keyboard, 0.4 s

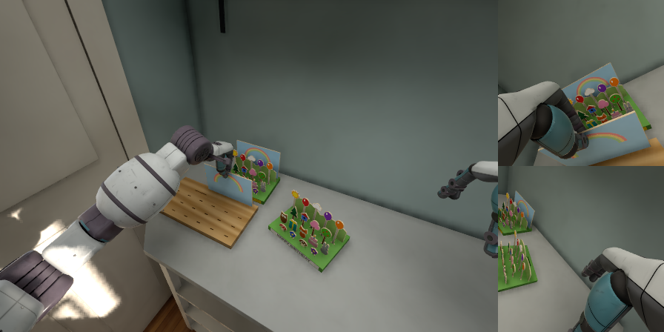R 444 362 305, 0 100 0, 13 0 99, 119, tips 21 -14 152, 30 130 154, 6 130 155. L -84 528 656, 6 99 15, -32 16 -94, 0, tips 21 -49 153, 25 -66 155, 8 -54 88. Base. Head 7 37. Camera 685, 0 61 79, 100 0 0

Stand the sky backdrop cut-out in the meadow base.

L> d1 r19 middle 1 0 -4
